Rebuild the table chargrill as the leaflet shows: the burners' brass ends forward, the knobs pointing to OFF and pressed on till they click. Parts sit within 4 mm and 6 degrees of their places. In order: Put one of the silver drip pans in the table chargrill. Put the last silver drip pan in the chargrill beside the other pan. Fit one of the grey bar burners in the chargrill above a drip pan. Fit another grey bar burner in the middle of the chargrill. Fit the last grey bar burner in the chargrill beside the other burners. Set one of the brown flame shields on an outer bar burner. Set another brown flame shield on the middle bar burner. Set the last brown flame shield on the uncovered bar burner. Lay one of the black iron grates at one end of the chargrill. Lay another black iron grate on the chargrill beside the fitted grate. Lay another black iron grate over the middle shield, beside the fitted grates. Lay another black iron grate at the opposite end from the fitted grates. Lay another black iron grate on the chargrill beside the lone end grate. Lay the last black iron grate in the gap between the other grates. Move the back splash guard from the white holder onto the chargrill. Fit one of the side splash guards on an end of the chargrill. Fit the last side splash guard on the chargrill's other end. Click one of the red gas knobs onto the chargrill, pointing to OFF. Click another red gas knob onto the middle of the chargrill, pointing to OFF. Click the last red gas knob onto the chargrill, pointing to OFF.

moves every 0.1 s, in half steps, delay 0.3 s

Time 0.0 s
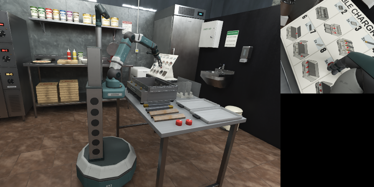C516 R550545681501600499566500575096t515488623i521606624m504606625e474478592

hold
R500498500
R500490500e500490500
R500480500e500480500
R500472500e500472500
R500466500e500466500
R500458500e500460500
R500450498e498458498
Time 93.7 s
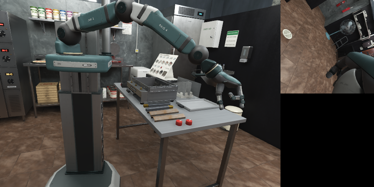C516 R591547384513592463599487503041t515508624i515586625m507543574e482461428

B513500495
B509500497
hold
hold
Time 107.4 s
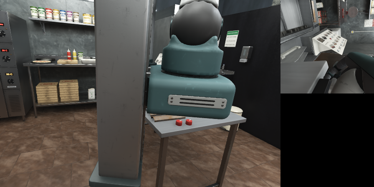C516 R599496530562574527461500592029t517516624i518574625m507545563e553434410

R483430490
R487442491500498498500
R491458493
R494472495
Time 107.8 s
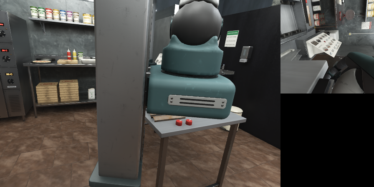C516 R594479528562574528459500591029t517516624i518574625m507545563e549427405

R496484498500500500500
hold
R500496498
hold
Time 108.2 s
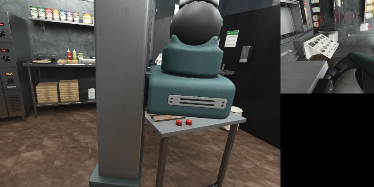C516 R592471527562573528458500591029t517516624i518574625m507545563e548425402

hold
hold
B497500498
B487500494
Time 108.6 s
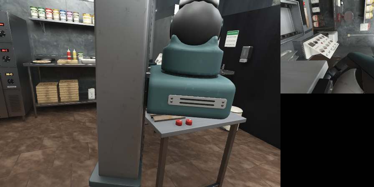C516 R592471527562574528458500591029t517516624i518574625m507545563e548425402

B472500488
B458501482
B449501477
B443501475
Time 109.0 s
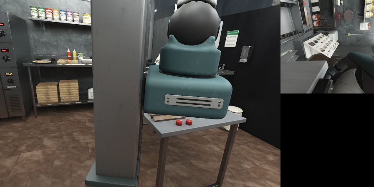C516 R592471526562574527460500591029t517516624i518574625m507545563e546425402

R504498496 B440501474
B441501473
B447501475
B456501479
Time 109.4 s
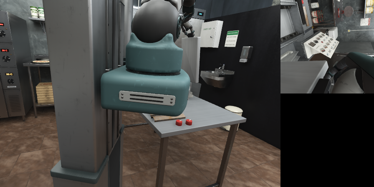C516 R581471523564574523466500594029t517516624i518574625m507545563e529425402

R504498498 B468500486
R502498498 B483500493
B491500499
B487500508
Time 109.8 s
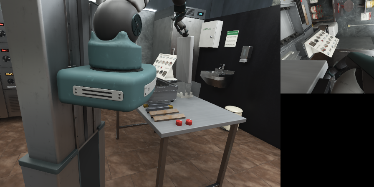C516 R571471520565573518473500596029t517516624i518574625m507545563e511425403

B473500518
B459499527
R486494502 B448498534
B442498538
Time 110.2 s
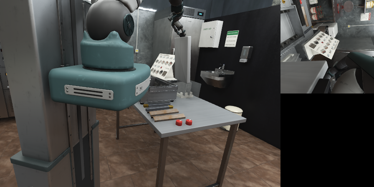C516 R565471522565574519472500596029t517516624i518574625m507545563e504425405

R500496496 B440498538
B442498537
Rt503535490 B448498533
B457499527
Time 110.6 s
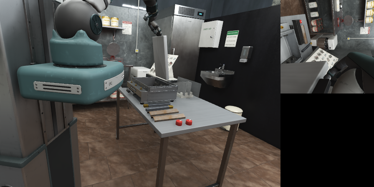C516 R524471536563574526462500593029t517516624i518574625m507545563e479425412

B469499519
R508498497 B484500510
R508498497
hold
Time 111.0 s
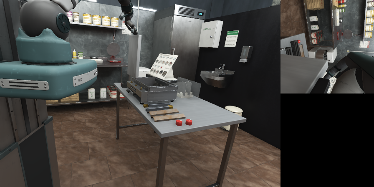C516 R485471544560573531454500589029t519516625i518574625m507545563e451425417

hold
hold
hold
hold
